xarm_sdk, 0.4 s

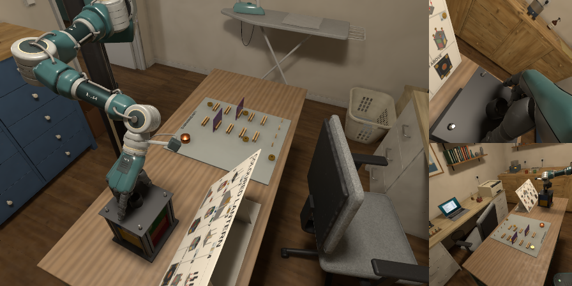R 138 -748 188, -1 -1 -100, -55 -83 1, 72, tips 15 -12 123, 15 106 124, 6 44 75, -9 39 67, -21 39 60. Base. Camera 288 -1145 769, 10 71 -70, 99 -13 2
arm.set_servo_cartesian([137.6, -748.1, 187.7, 179.5, 0.1, -33.5])
arm.set_gripper_position(634)
arm.move_thumb(14.9, -11.8, 123.1)
arm.move_index(15.1, 105.8, 123.6)
arm.move_middle(5.9, 43.7, 74.6)
arm.move_ring(-9.5, 39.4, 67.0)
arm.move_little(-21.0, 39.0, 59.7)
base.move(0.0, 0.0, 0.0)

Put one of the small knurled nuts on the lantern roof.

arm.set_servo_cartesian([138.6, -746.7, 201.3, 179.5, 0.1, -33.5])
arm.set_gripper_position(494)
arm.move_thumb(14.9, -1.8, 124.1)
arm.move_index(15.1, 89.3, 125.4)
arm.move_middle(6.1, 43.4, 75.0)
arm.move_ring(-9.5, 40.1, 65.9)
arm.move_little(-20.7, 38.9, 59.4)
